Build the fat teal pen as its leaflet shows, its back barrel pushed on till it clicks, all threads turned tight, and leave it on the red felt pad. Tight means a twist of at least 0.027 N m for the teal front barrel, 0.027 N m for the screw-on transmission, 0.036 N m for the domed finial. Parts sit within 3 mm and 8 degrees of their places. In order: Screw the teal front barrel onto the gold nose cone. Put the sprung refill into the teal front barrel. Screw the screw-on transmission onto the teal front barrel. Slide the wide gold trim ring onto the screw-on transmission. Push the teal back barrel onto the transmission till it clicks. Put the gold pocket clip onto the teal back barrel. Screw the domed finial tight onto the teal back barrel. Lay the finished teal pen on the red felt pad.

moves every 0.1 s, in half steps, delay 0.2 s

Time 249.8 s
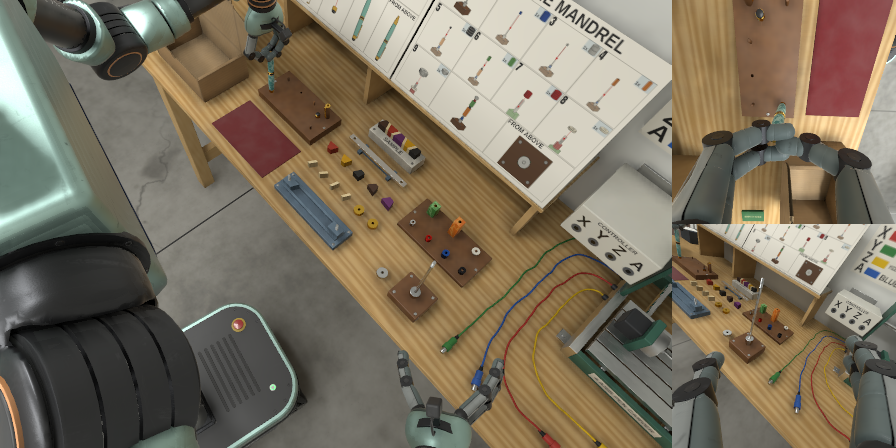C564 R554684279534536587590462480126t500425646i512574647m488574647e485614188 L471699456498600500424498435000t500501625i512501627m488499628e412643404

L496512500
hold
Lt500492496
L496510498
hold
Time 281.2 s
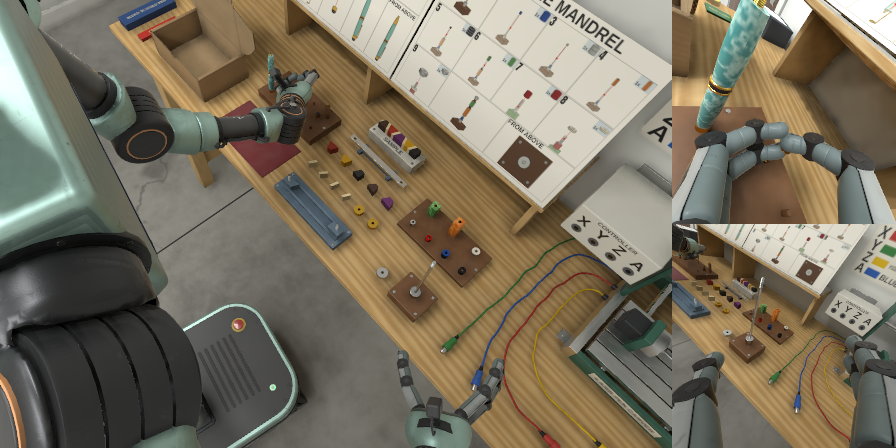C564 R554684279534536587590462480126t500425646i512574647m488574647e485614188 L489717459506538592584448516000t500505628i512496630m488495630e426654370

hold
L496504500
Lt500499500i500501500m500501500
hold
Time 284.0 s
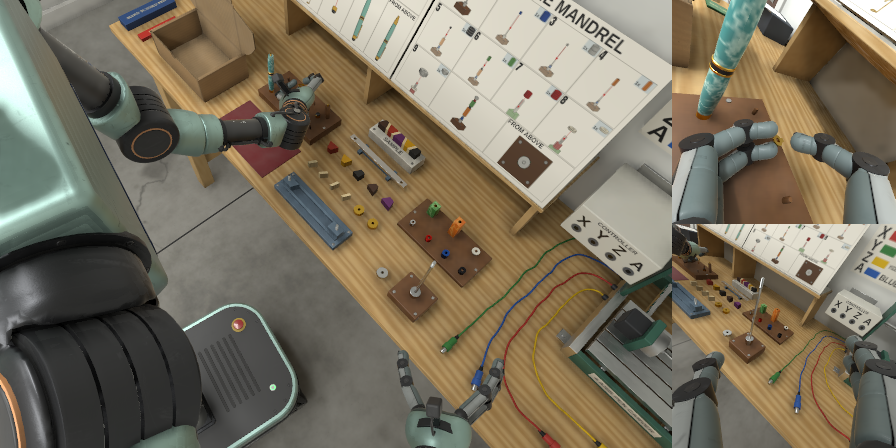C564 R554684279534536587590462480126t500425646i512574647m488574647e485614188 L490719456506538592584448516012t500515629i512486630m488486630e428653369

L493496487
L493496485
L493492483
L493490485
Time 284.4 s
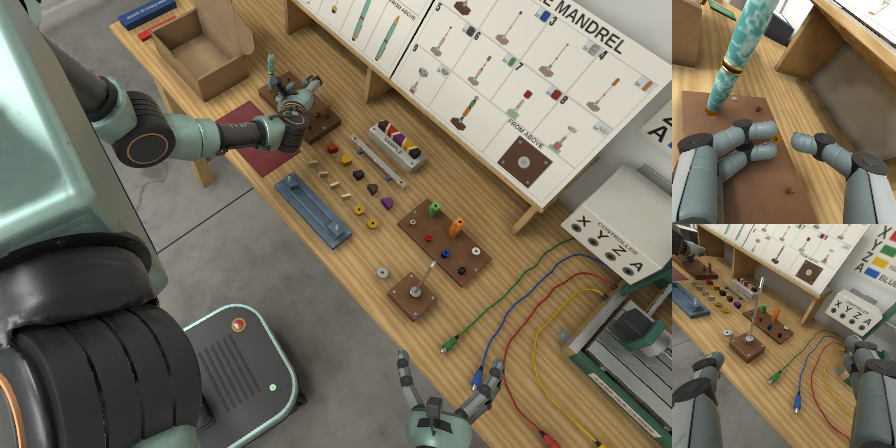C564 R554684279534536587590462480126t500425646i512574647m488574647e485614188 L489718453506538592584448516012t500515630i512486630m488486630e426654366

L495492492
hold
hold
hold
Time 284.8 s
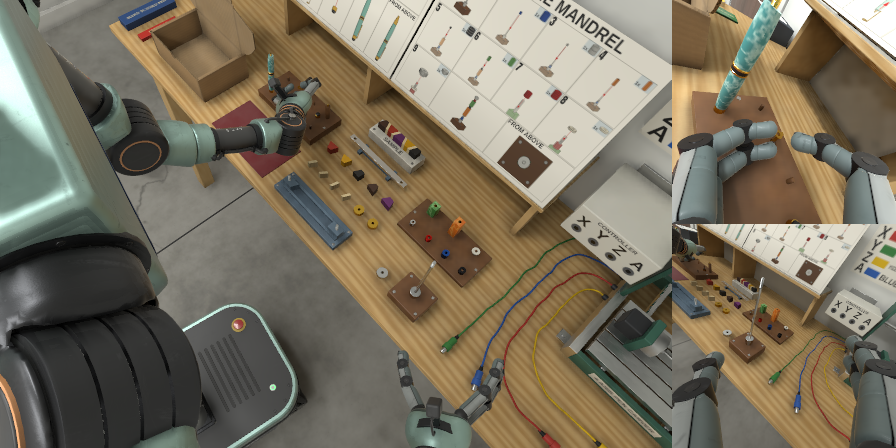C564 R554684279534536587590462480126t500425646i512574647m488574647e485614188 L489717452507538592584448516012t500515630i512485630m488486630e425655364

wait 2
L498486500497490490500
L500472502491476479500
L502464504488464467500
L504462506485456461500
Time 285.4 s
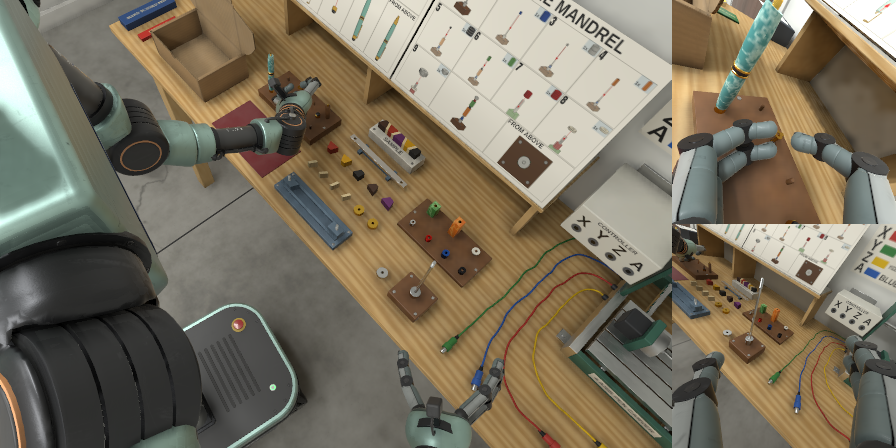C564 R554684279534536587590462480126t500425646i512574647m488574647e485614188 L489715452504540592580444521012t500515630i512485630m488486630e426655364

L503462508483450457500i500501500
L503464508485448457500
L501464510485446457500
L501468510483448459500
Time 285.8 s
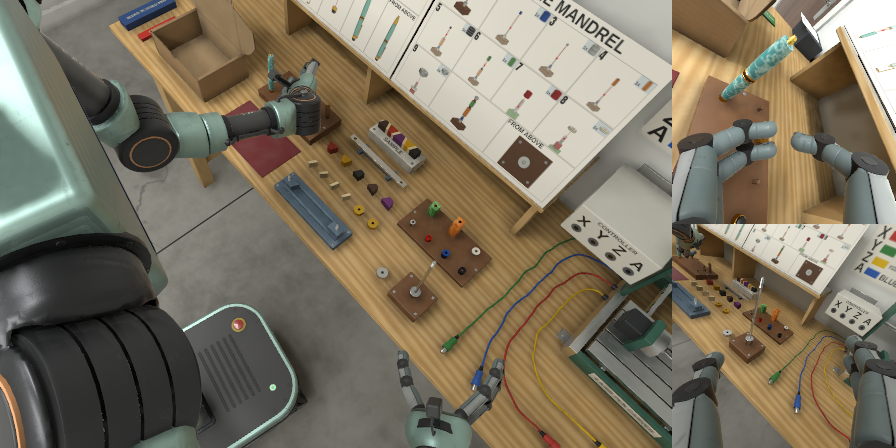C564 R554684279534536587590462480126t500425646i512574647m488574647e485614188 L489708453487551585550429550012t500515630i512486630m488486630e432652367

L501468510483446459500
L501468512483446461500
L501470512482444463500
L501474512482444463500
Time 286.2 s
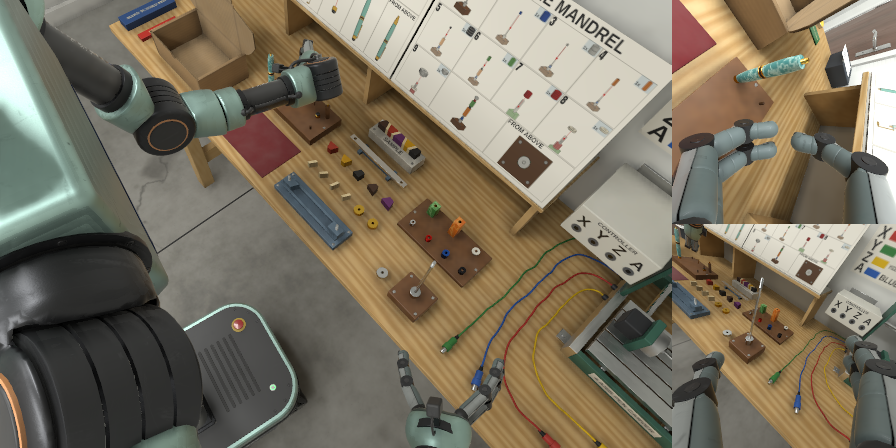C564 R554684279534536587590462480126t500425646i512574647m488574647e485614188 L490701455474568568498429570012t500515630i512486630m488486630e438648375

L501476512482442465500
L499480512480442467500
L499482510478442466500
L497486510476442468500
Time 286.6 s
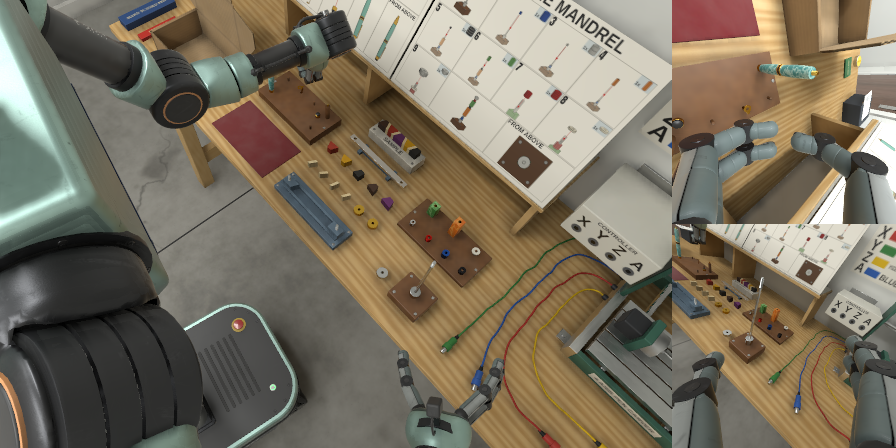C564 R554684279534536587590462480126t500425646i512574647m488574647e485614188 L491697456469583546452444568012t500515630i512486630m488486630e442642385

L497490510474442470500
L495494510472442472500
L495500508472442474500
L495506508472446476500
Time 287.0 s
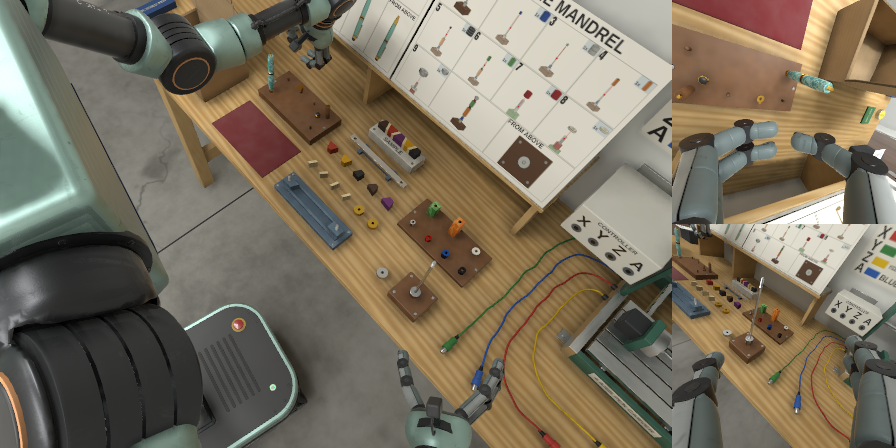C564 R554684279534536587590462480126t500425646i512574647m488574647e485614188 L491695458475595518417469547012t500515630i512486630m488486630e443635398

L496506506473454478500
L496506504477464482500
L496504502487480491500
L498500500
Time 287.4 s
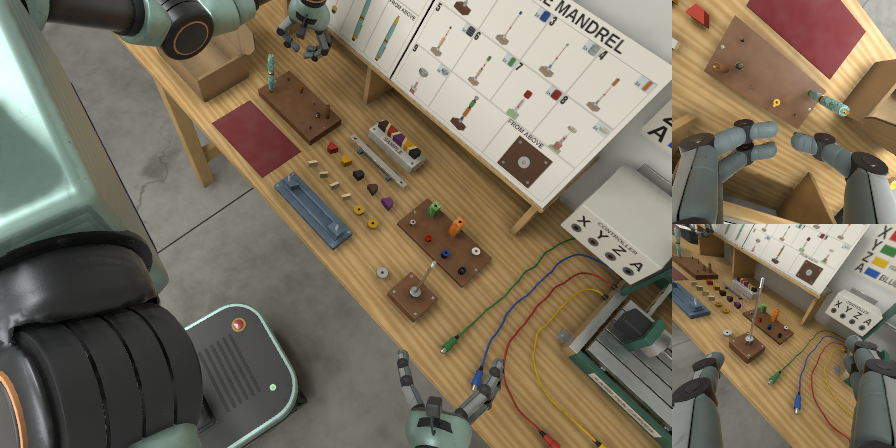C564 R554684279534536587590462480126t500425646i512574647m488574647e485614188 L491697458486599495403488522012t500515630i512486630m488486630e442629407

hold
hold
hold
R496506500e500510500 L496508500e500508500
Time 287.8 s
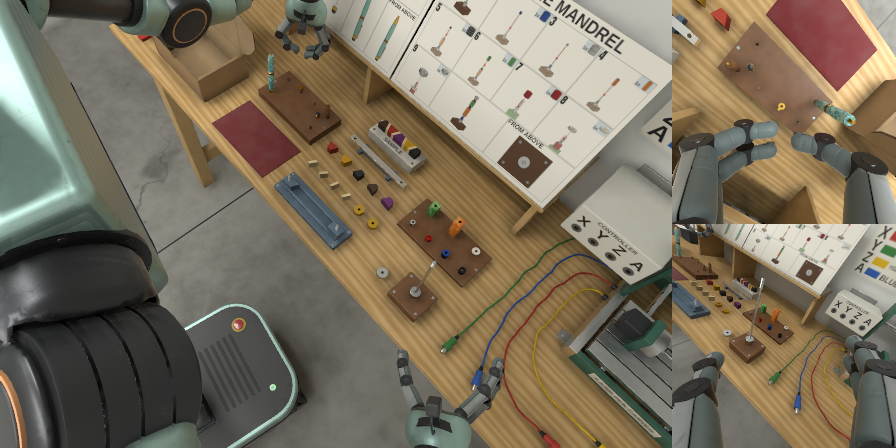C564 R554684279534536587590462480126t500425646i512574647m488574647e485614188 L491697458489599490402491517012t500515630i512486630m488486630e442628408

R496520500e500524500 L496522500e500524500
R498536500e498542502 L496538500e502536500
R498548500e492556505 L498548500e504538500
R498552500e489562507 L500552500e506538500
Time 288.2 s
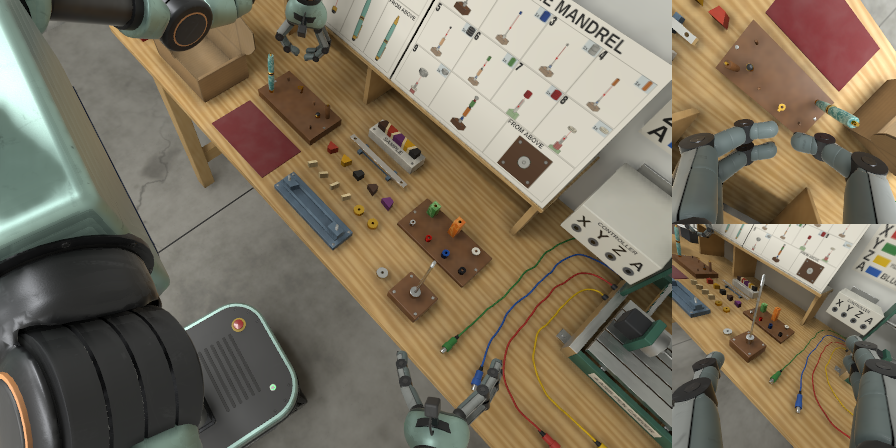C564 R554688279534536587590462480126t500425646i512574647m488574647e485619188 L491702458489599490402491517012t500515630i512486630m488486630e442632408

R498546500e496552504 L500546500e504538500
R498540500e502544500 L498542500e500544500
R498540498e502542500 L496540500e500544500
R498540498e500542500 L496540500e500542500
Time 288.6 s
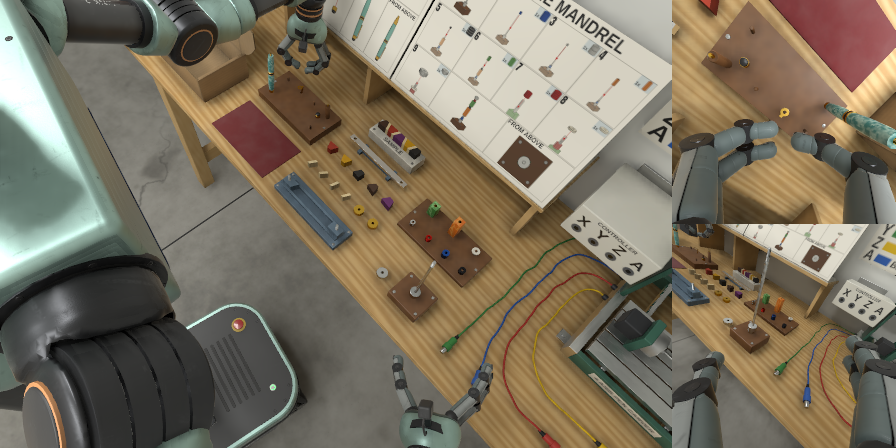C564 R554699279534536587590462480126t500425646i512574647m488574647e484630189 L491713458489599490402491517012t500515630i512486630m488486630e442641408

R498532500e506532496 L498532500e500542500
R498516500e513514493 L498518500e498534500
hold
hold
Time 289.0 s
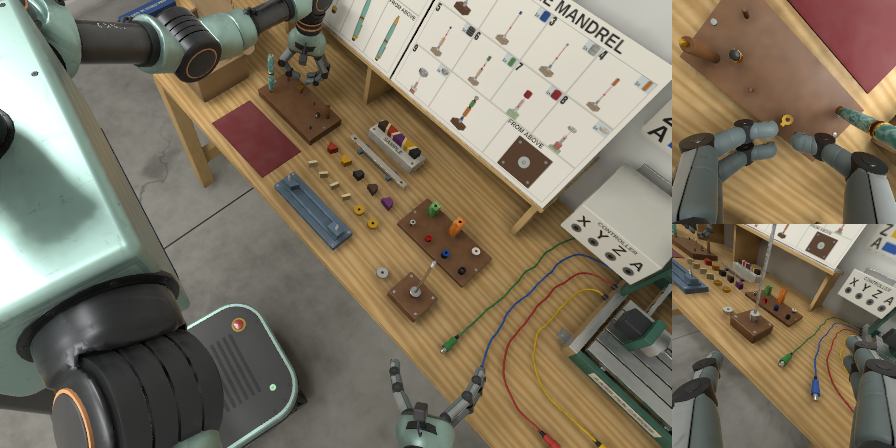C564 R554706279534536587590462480126t500425646i512574647m488574647e485637188 L491720458489599490402491517012t500515630i512486630m488486630e442650408

hold
hold
L498500498
L498510498
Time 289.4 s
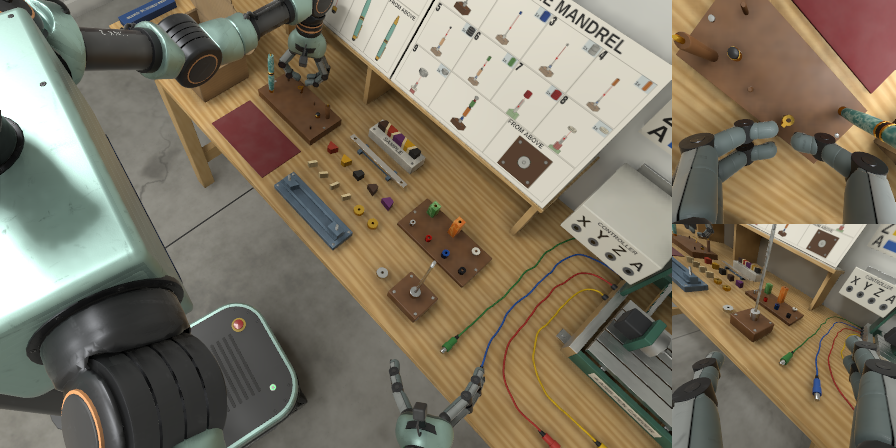C564 R554706279534536587590462480126t500425646i512574647m488574647e485637188 L491720458489599490402491517012t500515630i512486630m488486630e442650408

L498518498500500498500
L498520498
L496518498
L496514498
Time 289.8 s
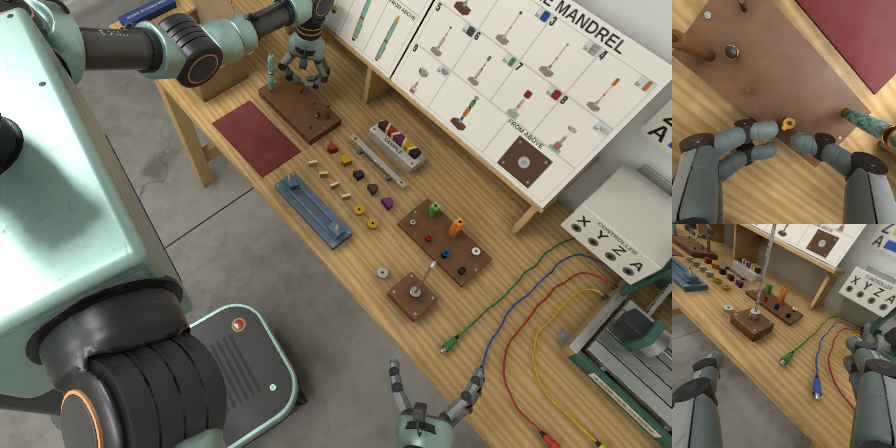C564 R554706279534536587590462480126t500425646i512574647m488574647e485637188 L491723458490599490402491517012t500515630i512486630m488486630e442650408

L496512498
hold
L496502500
hold
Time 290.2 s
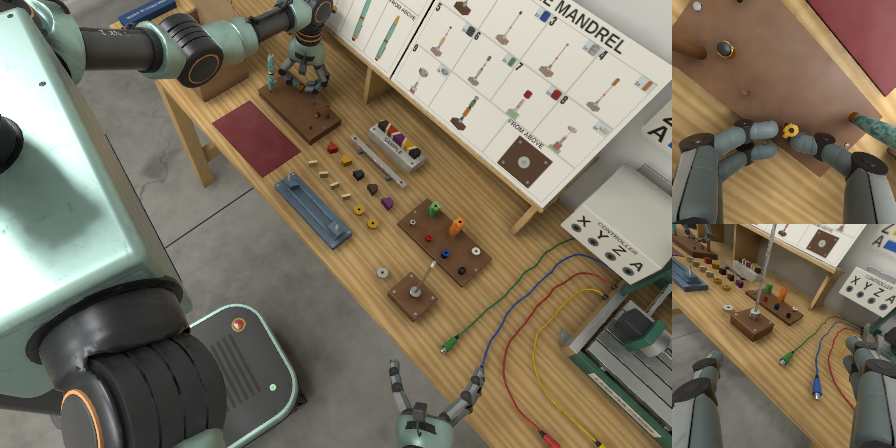C564 R554706279534536587590462480126t500425646i512574647m488574647e485637188 L491726458490599490402491517012t500515630i512486630m488486630e443650408

hold
L498496500
Lt500496500i500504501m500504501
L498496500t500495500
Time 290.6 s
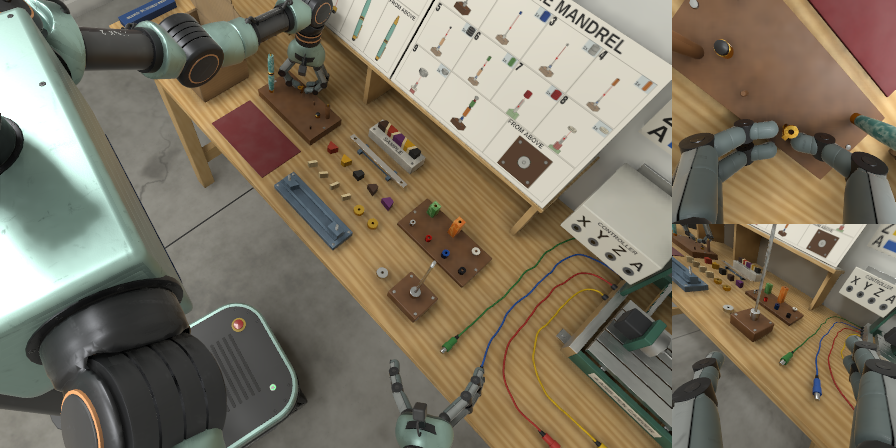C564 R554706279534536587590462480126t500425646i512574647m488574647e485637188 L491726458490599490402492517012t500515630i512486630m488486630e443650408

Lt500495500i500505500m500505500
Lt500496500i500506500m500506500
Lt500496500i500505500m500506500
Lt500496500i500504500
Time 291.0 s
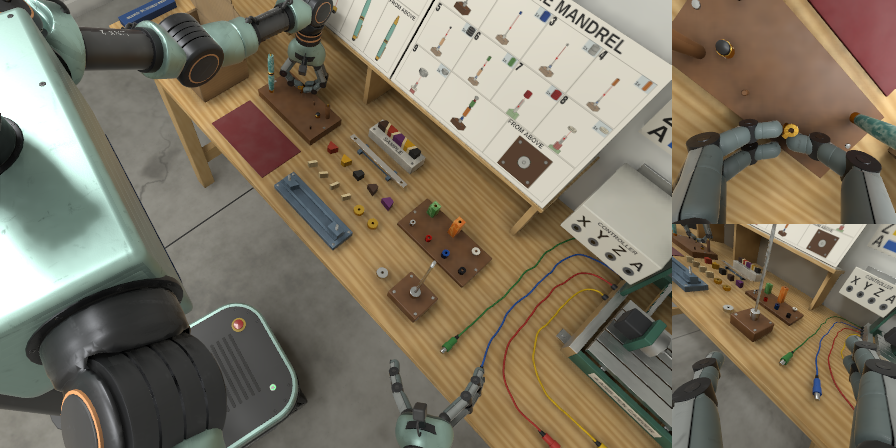C564 R554706279534536587590462480126t500425646i512574647m488574647e485637188 L491725458490599490402492517001t500510630i512492631m488491631e443650408

Lt500500499i500501499m500501499
Lt500499497i500503497m500501498
Lt500497497i500504497m500502498
Lt500496497m500502498
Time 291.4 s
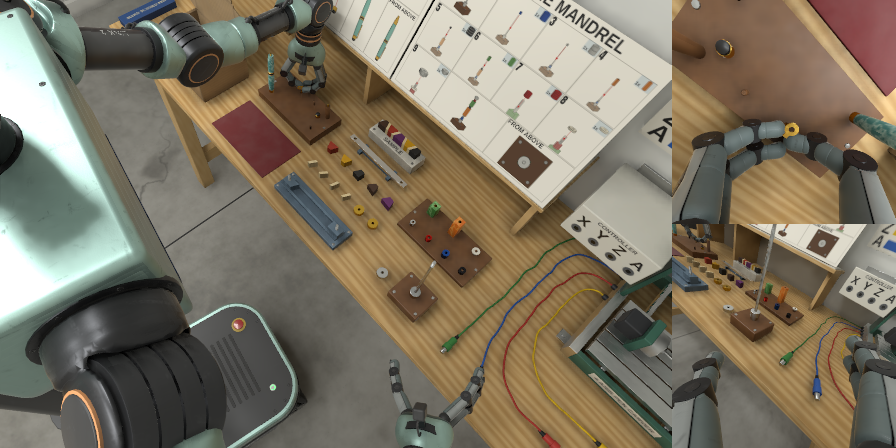C564 R554706279534536587590462480126t500425646i512574647m488574647e485637188 L491725458490599490402492517000t500509629i512493631m488495630e443650408

Lt500496498m500502499
Lt500499500i500503499m500500501
hold
hold
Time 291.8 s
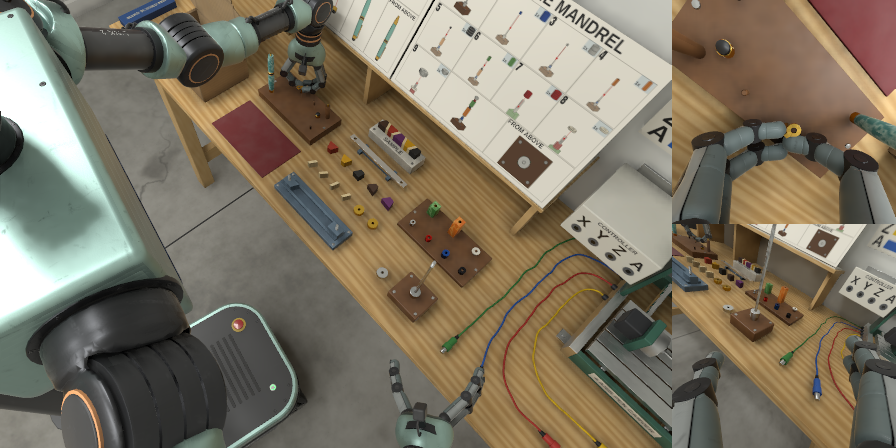C564 R554706279534536587590462480126t500425646i512574647m488574647e485637188 L491725458490599490402492517000t500508628i512494630m488496629e443650408

L498492500
L498486500i500502499
L498482502
L498484502
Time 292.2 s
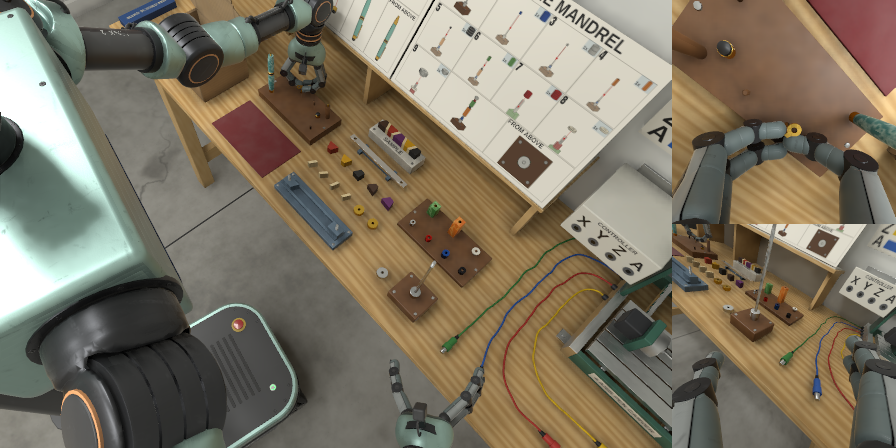C564 R554706279534536587590462480126t500425646i512574647m488574647e485637188 L491724458490599490402492517000t500508629i512494631m488496630e442650408

L500484502
L500484500
L500482500
L498484500
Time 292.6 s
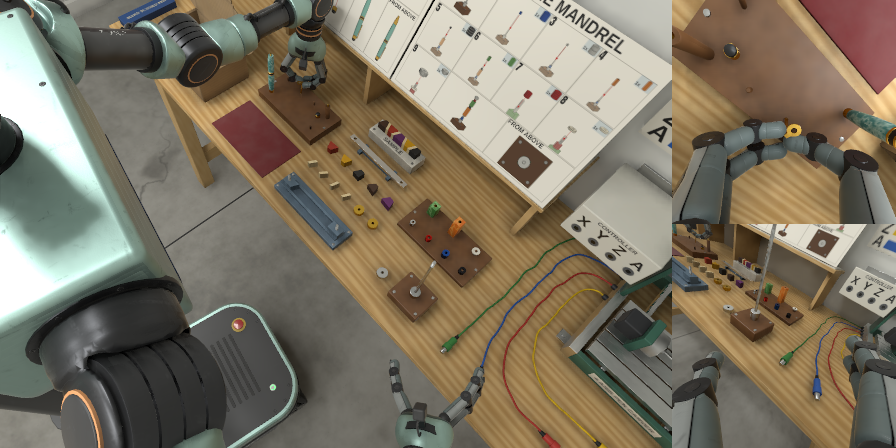C564 R554706279534536587590462480126t500425646i512574647m488574647e485637188 L491721458490599490402492517000t500508629i512494631m488496630e442650408

L498490500
hold
L498498500
hold
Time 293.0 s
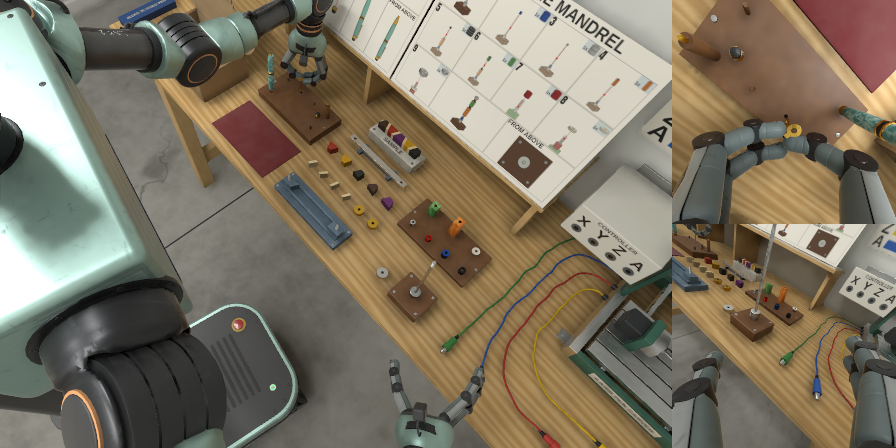C564 R554706279534536587590462480126t500425646i512574647m488574647e485637188 L492719459490599490402491517000t500508629i512494631m488496630e442650408

L498494500500498500500
L496474500502492498500
L496452502506484496500
L492430501508476495500
L490418501511470493500i500503499
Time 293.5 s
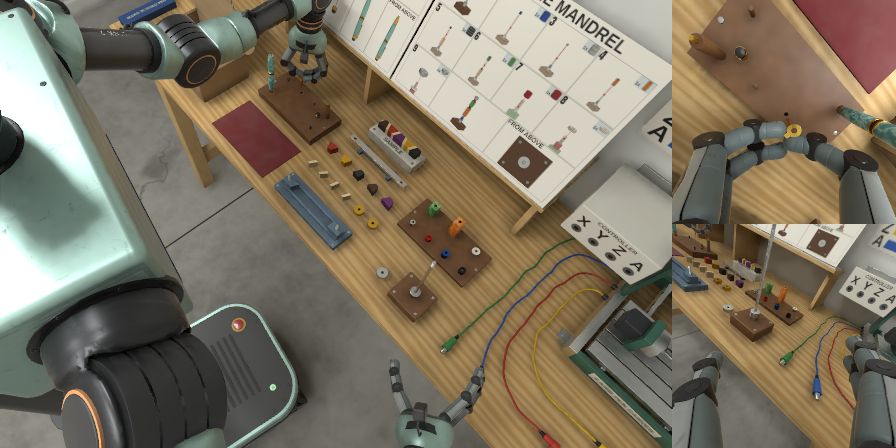C564 R554706279534536587590462480126t500425646i512574647m488574647e485637188 L492712459492599493401493509000t500508629i512494631m488496630e439652408

L480424505513468493500t500498499i500504498m500501499
L470442506513466493500
L455462511513464493500t500497499m500502499
L449474511513464493500t500497498i500504498
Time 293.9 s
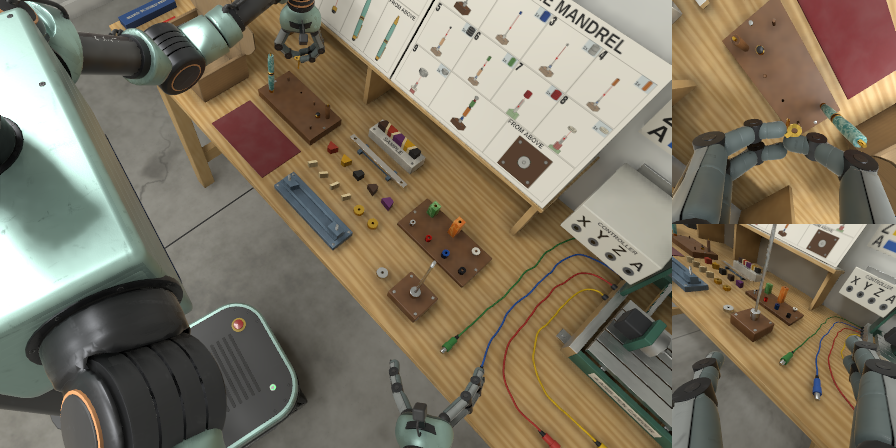C564 R554706279534536587590462480126t500425646i512574647m488574647e485637188 L487698460499600501401499484000t500508629i512494631m488496630e430656409

L449482511511466493500t500496498i500505497m500502499
L453486509511468493500i500503499
L460494503510472495500t500497498m500502499
L466506496510476495500t500497498
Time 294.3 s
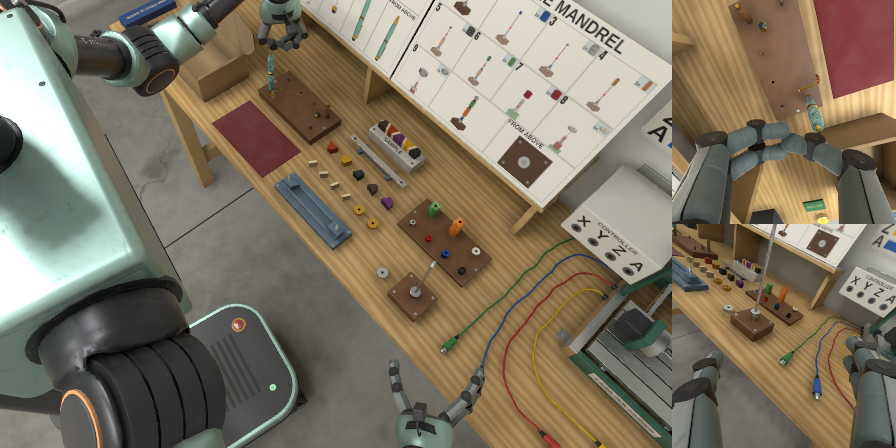C564 R554706279534536587590462480126t500425646i512574647m488574647e485637188 L478695462502600509407505463000t500506628i512497629m488497629e417659410

L476514492506484496500i500503499m500503499
L484516495
L492510497500498500500t500497498
Lt500499500i500500501m500500501
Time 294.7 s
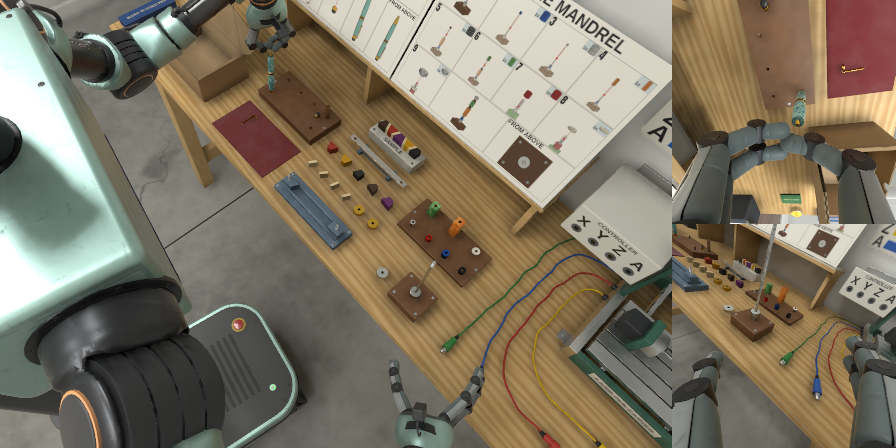C564 R554706279534536587590462480126t500425646i512574647m488574647e485637188 L473698462503599514413510453000t500506628i512498630m488498629e409661409

Li500500501
Li500500499
L498498498i500500499
hold
Li500501500
Lm500501499
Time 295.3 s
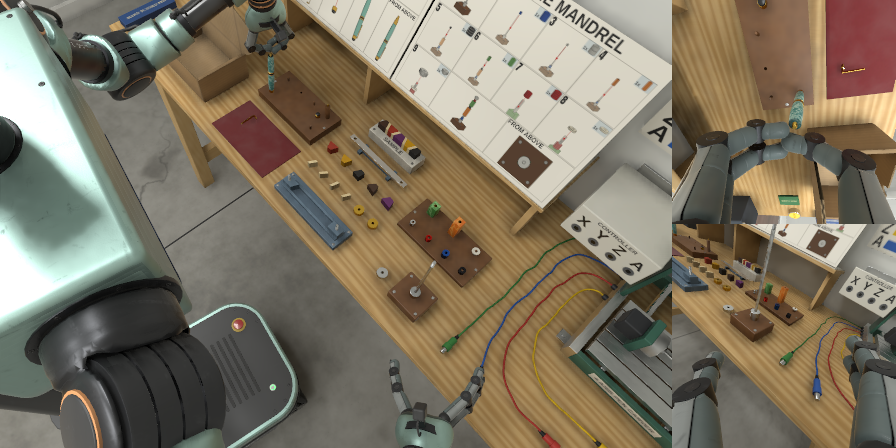C564 R554706279534536587590462480126t500425646i512574647m488574647e485637188 L473698462503599514413510452000t500506629i512497630m488497630e409662409

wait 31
L499484484500492498500
L498472470502482496500t500500499i500499500m500499500
L494476464504470494500t500503500i500495500m500495500
L490488463505458492500t500505500i500493500m500493500
L486502463507444490500t500505501m500493501
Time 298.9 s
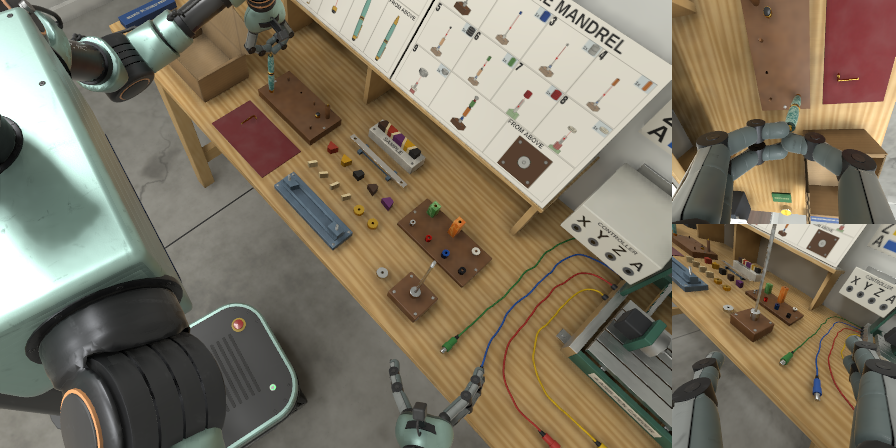C564 R554706279534536587590462480126t500425646i512574647m488574647e485637188 L473694457504599516419513442000t500507629i512495630m488496630e407663408

L482512463509434489500
L480518463509428489500i500498500
L482518463509426489500
L482520463509428487500
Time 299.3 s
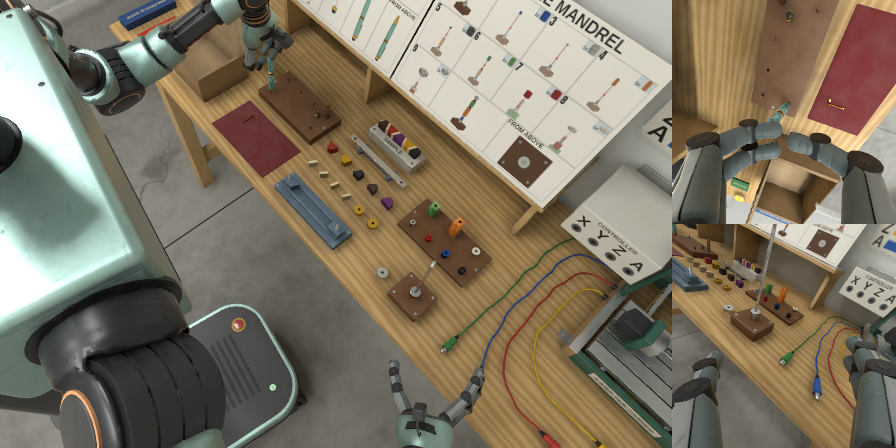C564 R554706279534536587590462480126t500425646i512574647m488574647e485637188 L470696448502597524460523411005t500512630i512490630m488489631e402668401

L483520461509426487500
L482518465509428489500
L482518465509428489500
L484520467511428487500
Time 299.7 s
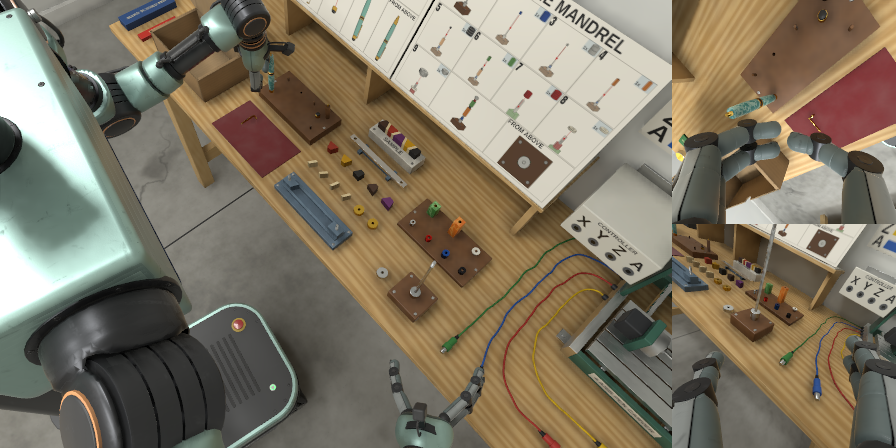C564 R554706279534536587590462480126t500425646i512574647m488574647e485637188 L467700441497595530506530405006t500512630i512489630m488489631e402673391

L484520469511428487500
L486520477509432489500
L489524485507436490500
L490538495509434489500
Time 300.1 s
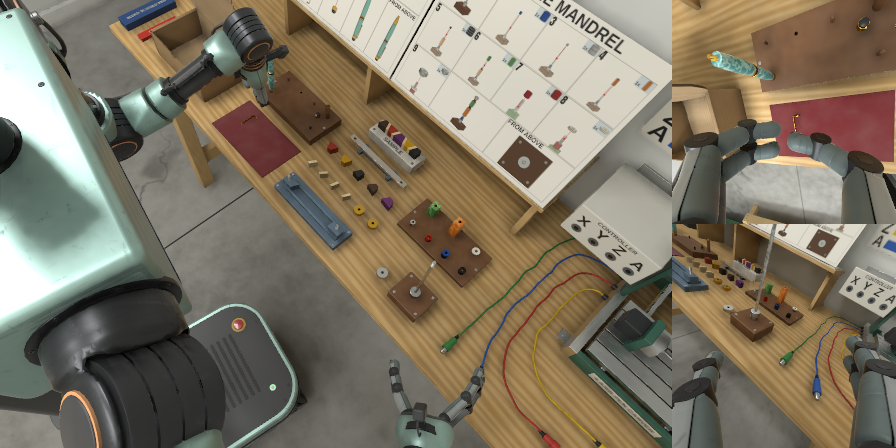C564 R554706279534536587590462480126t500425646i512574647m488574647e485637188 L463704435489594533555533423006t500512630i512489630m488489631e404677381

L492550505511430489500
L491558515509430487500
L494560524509428487500
L494554524509436489500
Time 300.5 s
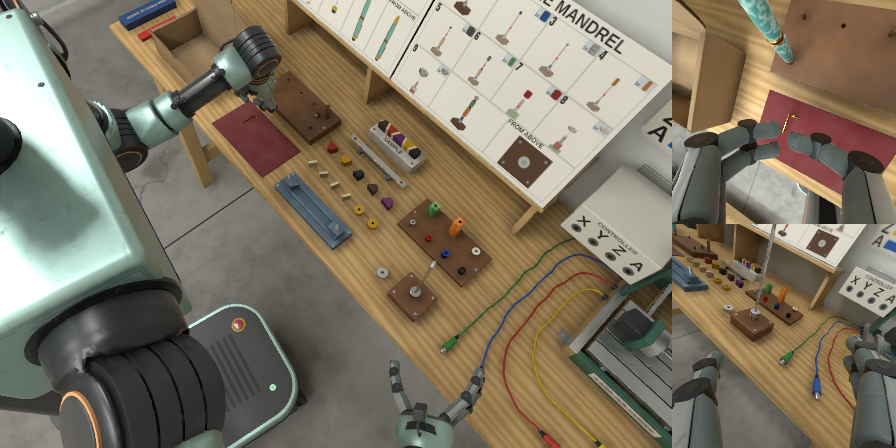C564 R554706279534536587590462480126t500425646i512574647m488574647e485637188 L462715436480593531587531462006t500512630i512489630m488489631e406678378

L497546520509444491500
L497528512505466492500
L498508504502488496500
hold
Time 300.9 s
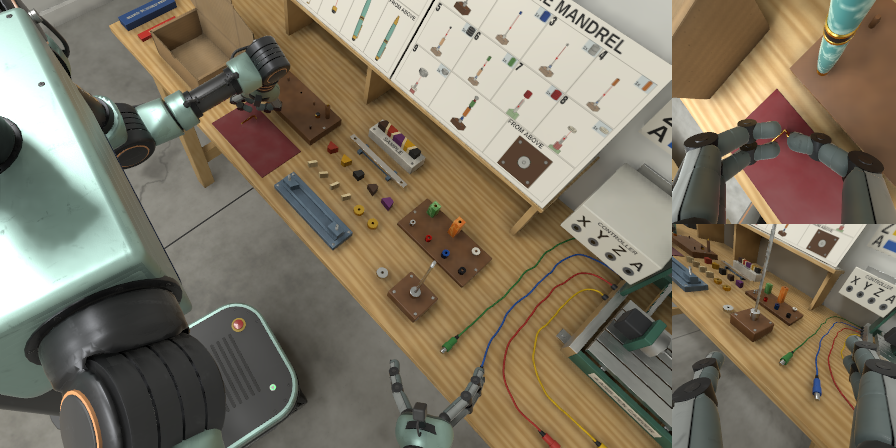C564 R554706279534536587590462480126t500425646i512574647m488574647e485637188 L461724440475593527597526500006t500512630i512489630m488489631e409677381

hold
L492510503500492500500
L487520509500482500500
L489522509500484500500
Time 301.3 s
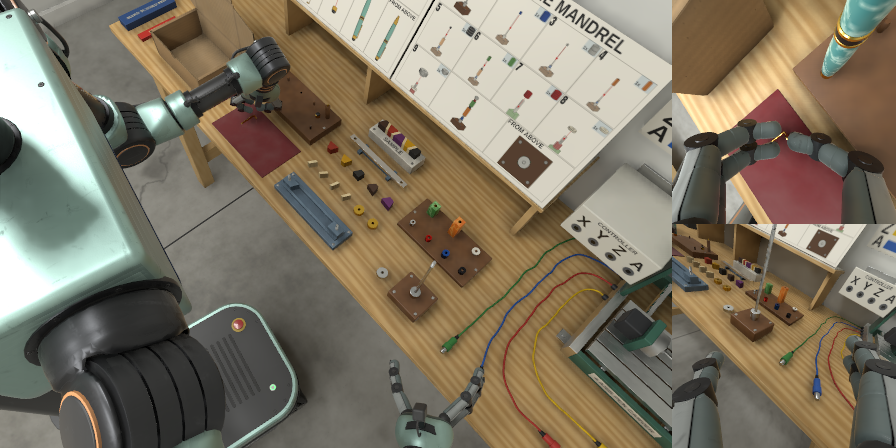C564 R554706279534536587590462480126t500425646i512574647m488574647e485637188 L461725440475593527597526502006t500512630i512489630m488489631e409677381

L494518504500492500500
L496514500
L496510500
L496508502
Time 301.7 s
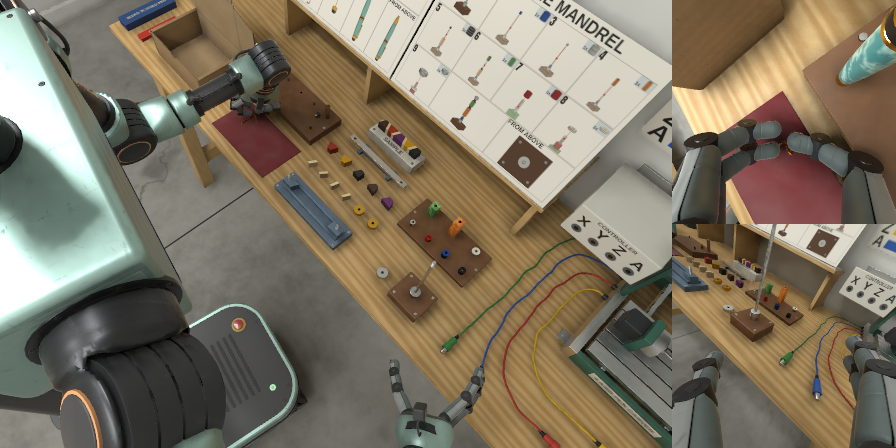C564 R554706279534536587590462480126t500425646i512574647m488574647e485637188 L459729441472593525596526510006t500512630i512489630m488489631e410676382

hold
L496504502
L496504502
L496502502
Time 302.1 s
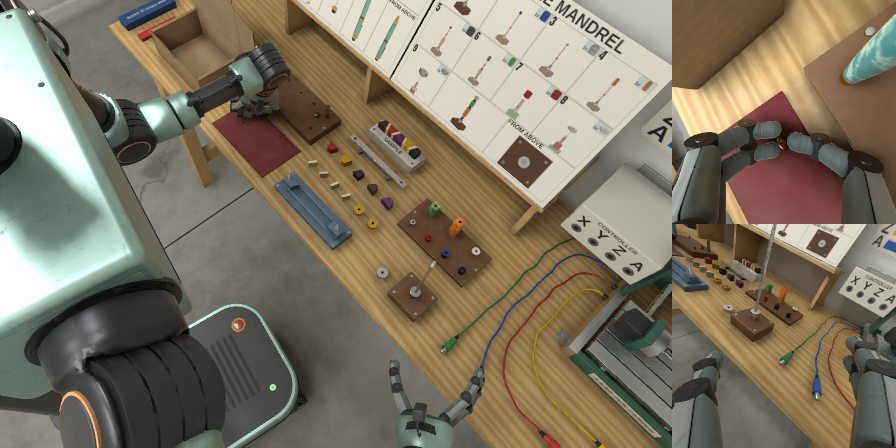C564 R554706279534536587590462480126t500425646i512574647m488574647e485637188 L459731442472593525596526510005t500512629i512489630m488489631e409676382

hold
hold
L496498502
Lt500496500i500504500m500504500
L496498502t500495500i500505500m500505500
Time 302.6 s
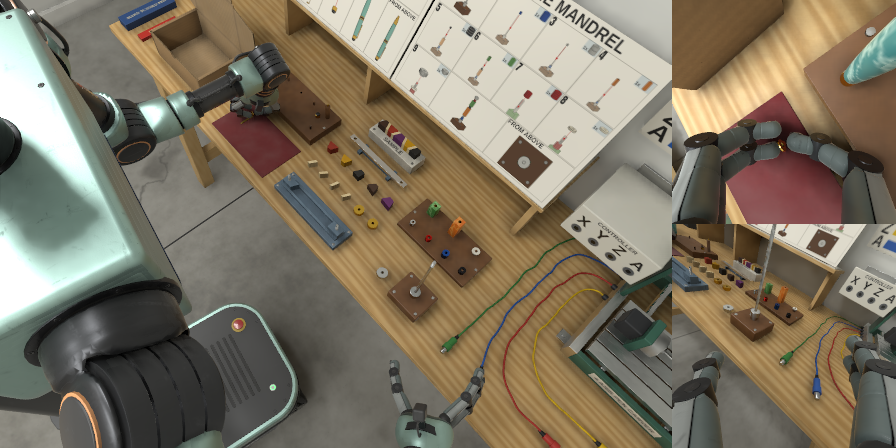C564 R554706279534536587590462480126t500425646i512574647m488574647e485637188 L459731442472593525596526510005t500512629i512489630m488489631e409676383

Lt500495500i500505500m500505500
Lt500501500i500501500m500501500
Lt500499499i500502499m500502499
Lt500497499i500502499m500502499
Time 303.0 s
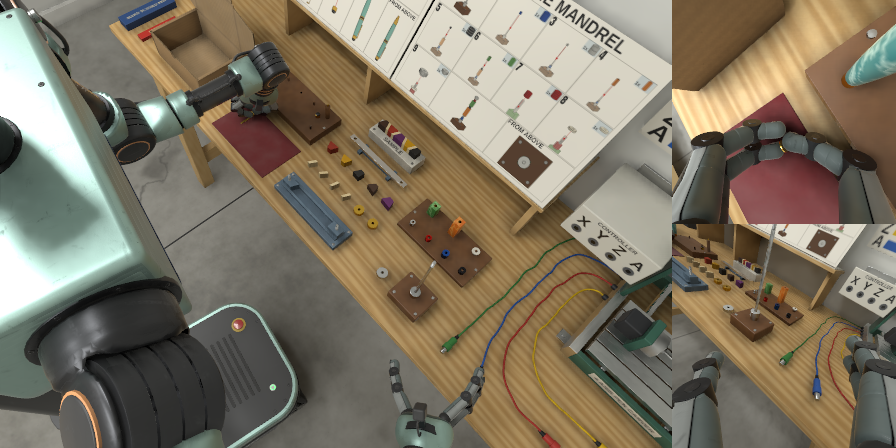C564 R554706279534536587590462480126t500425646i512574647m488574647e485637188 L459731442472593525596526510000t500508629i512494630m488493631e409676383

Lt500497499
Lt500498499m500502499
L498498500t500498499i500502499
L498496500
